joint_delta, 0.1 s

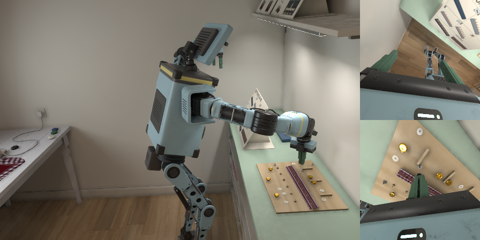R joints 105 67 -104 90 -92 72 -6, 477 -455 872, -1 0 -100, 50 -86 -1, 2. L joints 148 62 -92 107 118 -115 51, 379 338 1249, 0 0 -100, 0 -100 0, 110. Torso joints 462. Base. Camera -405 -1512 1670, 23 90 -37, 95 -29 -10

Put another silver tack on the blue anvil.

R500499500500500501501498 L499501500499499500498500 B501501508
